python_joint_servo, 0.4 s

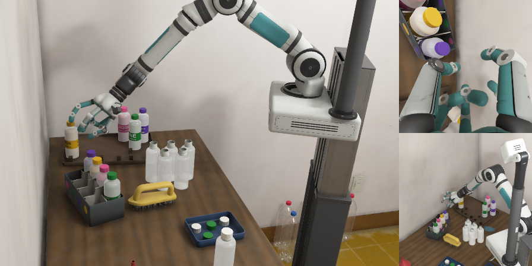R joints -10 49 90 91 23 -49, 775 231 205, 53 49 -69, 83 -47 30, 60, tips 0 -29 147, 55 -17 147, 34 46 146, -17 22 147, 20 7 93. Torso joints 889. Base. Camera 226 1565 854, 11 -90 -41, -99 -15 6
arm.servo_j([-0.181, 0.857, 1.563, 1.586, 0.397, -0.858])
arm.gripper.move(0.060)
arm.move_thumb(0.000, -0.029, 0.147)
arm.move_index(0.055, -0.017, 0.147)
arm.move_middle(0.034, 0.046, 0.146)
arm.move_ring(-0.017, 0.022, 0.147)
arm.move_little(0.020, 0.007, 0.093)
torso.move(0.889)
base.move(0.000, 0.000, 0.000)

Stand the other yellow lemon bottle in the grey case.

arm.servo_j([-0.069, 0.944, 1.385, 1.379, 0.404, -0.582])
arm.move_thumb(0.000, -0.028, 0.146)
arm.move_index(0.055, -0.018, 0.147)
arm.move_middle(0.033, 0.046, 0.146)
arm.move_ring(-0.017, 0.023, 0.147)
